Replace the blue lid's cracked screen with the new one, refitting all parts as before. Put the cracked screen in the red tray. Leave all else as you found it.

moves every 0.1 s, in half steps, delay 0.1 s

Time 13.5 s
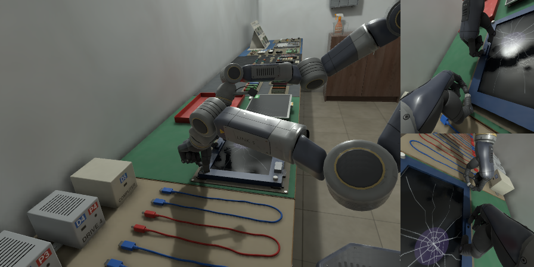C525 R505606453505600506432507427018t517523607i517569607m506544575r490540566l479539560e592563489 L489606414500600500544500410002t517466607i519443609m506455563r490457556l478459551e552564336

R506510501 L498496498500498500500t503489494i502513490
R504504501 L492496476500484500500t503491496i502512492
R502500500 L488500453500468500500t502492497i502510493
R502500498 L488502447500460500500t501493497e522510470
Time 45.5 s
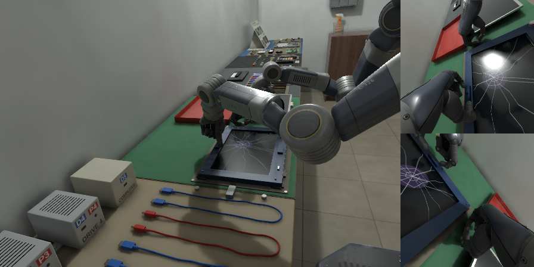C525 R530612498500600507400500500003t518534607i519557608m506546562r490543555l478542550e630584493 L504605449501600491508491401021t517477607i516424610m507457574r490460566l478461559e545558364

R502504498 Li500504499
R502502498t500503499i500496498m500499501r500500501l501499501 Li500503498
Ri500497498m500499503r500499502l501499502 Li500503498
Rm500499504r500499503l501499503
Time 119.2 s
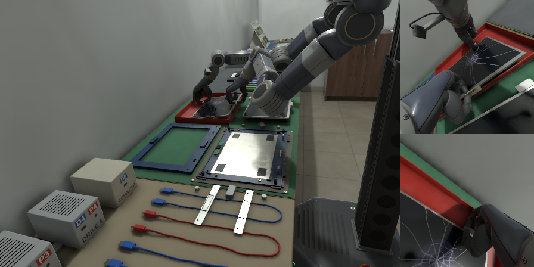C525 R492611576512599493407514533001t518536606i519559608m507545563r490543556l478542551e589564576 L530603538503600496594496467000t518462607i519442608m507455563r490457556l478459551e547570454

Rt500496500i499505500
Rt500491501i499508500m500499505r500498504l500498504
Ri499507499m500498507r500499503l500499503
Rt500493501i499506499m500498508r500498507l501498506
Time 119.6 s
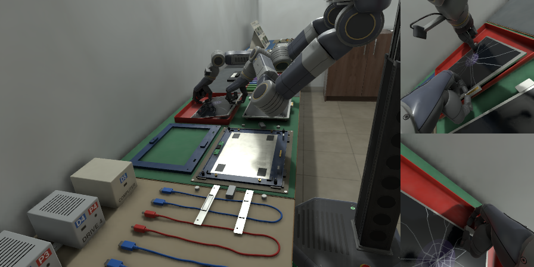C525 R492611576512599493407514533010t518530606i518566608m507544565r490542558l478541553e589564576 L530603538503600496594496467000t518462607i519442608m507455563r490457556l478459551e547570454

Rm500500506r500499504l500499503
Rm500501504r500500504l500500503
Ri499500500m500501503r500500502l500500502
R502498498t499500500r500500502
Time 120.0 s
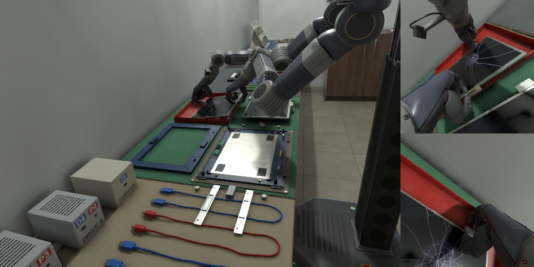C525 R492611576512599493407514533016t517525606i517569607m507543573r490541563l478540557e589564576 L530603538503600496594496467000t518462607i519442608m507455563r490457556l478459551e547570454

Rt500501500i500499500r500500502
R502496498i500497500r500500502l501500501
R502486498t500502500r500499501
R502474498t500502500r500499501 L500496500
R500462498i500499500l500499501 L493496507499500496500
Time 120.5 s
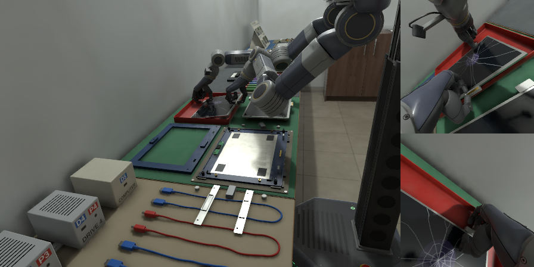C525 R492609576512599493407514533013t517527606i517567607m507543574r490541566l479540559e589563577 L529603538503600496594496467000t517462607i519442608m507455563r490457556l478459551e547570455

R500452498 L483498515496500489500
R500434498 L473500523494500487500
R502424498e485466515 L469500527494500487500
R502446498 L473506523496500487500
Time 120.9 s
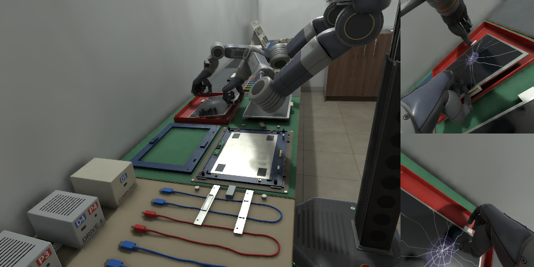C525 R492599576512599493407514533012t517528606i517566607m507543574r490540566l479539560e588561578 L526603541509599494594489467000t517462607i519442608m507455563r490457556l478459551e546567458

L478514518496500489500
R502498498500500498500 L488520510496500491500t505470472i508533470
L495518503
L498518498499500496500
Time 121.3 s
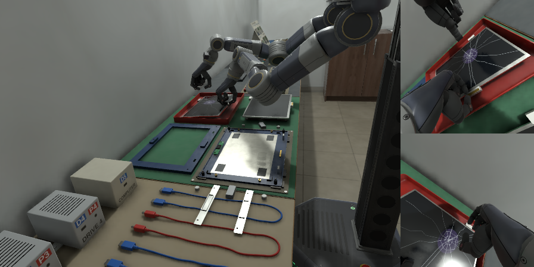C525 R492593576513599493407514533012t517528606i517566607m507543574r490540566l479539560e587557580 L521607546518598490592480468000t516462607i519442608m507455563r490457556l478459551e546564464

L500516498e498498502
L502512498498500498500t506470470i508533470
L502508498
Lt507469469
